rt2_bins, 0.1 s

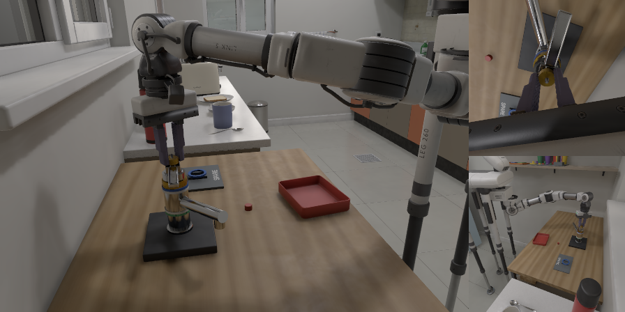R 845 -179 179, -1 0 -100, 98 20 -1, 22. Base. Camera 1010 450 413, -40 -85 -35, -89 44 -5

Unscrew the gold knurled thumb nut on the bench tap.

0 128 128 128 128 127 170 227 128 128 128
